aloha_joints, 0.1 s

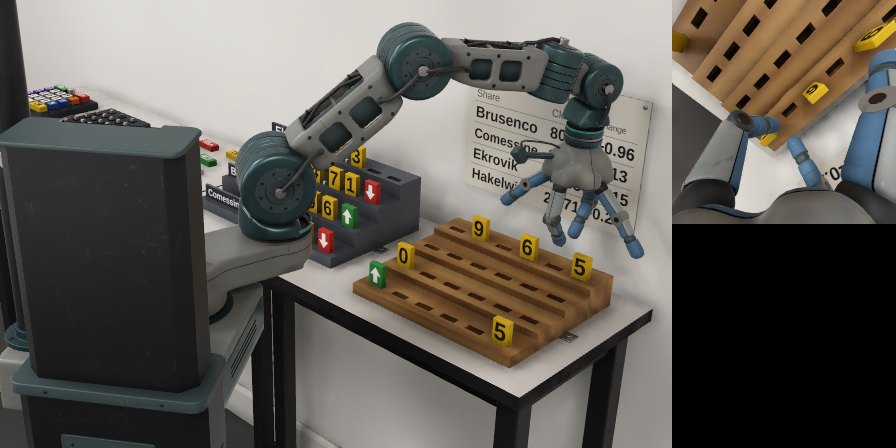R joints 46 24 43 63 -10 75 -25, 364 -564 84, 3 4 -100, 82 -57 0, 21, tips 0 -20 157, 124 0 138, 0 20 158, -124 0 138. Torso joints 553. Base. Camera -1149 -449 764, 90 16 -41, 18 -98 1
[0.803, 0.416, 0.749, 1.103, -0.173, 1.314, -0.441, 0.13, 0.000, -0.020, 0.157, 0.124, 0.000, 0.138, 0.000, 0.020, 0.158, -0.124, 0.000, 0.138, 0.553, 0.000, 0.000, 0.000]

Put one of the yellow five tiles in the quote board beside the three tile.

[0.866, 0.386, 0.836, 0.998, -0.184, 1.334, -0.464, 0.13, 0.000, -0.020, 0.157, 0.124, 0.000, 0.138, 0.000, 0.020, 0.158, -0.124, 0.000, 0.138, 0.553, 0.000, 0.000, 0.000]
